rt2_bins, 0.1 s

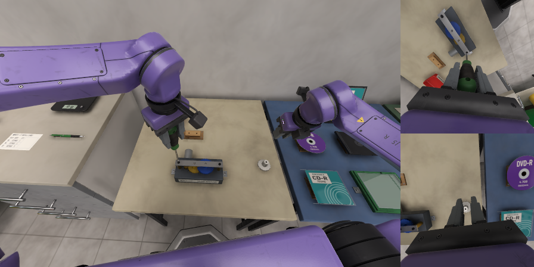R 404 -340 156, 30 -3 -95, -11 -99 0, 20. L 377 27 240, 2 1 -100, -57 82 0, 35. Base. Head -8 52. Camera 124 -11 575, 61 -9 -79, -15 -99 0

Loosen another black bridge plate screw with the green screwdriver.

0 128 128 128 128 128 128 202 129 128 128 128 128 170 186 128 128 128 128 128
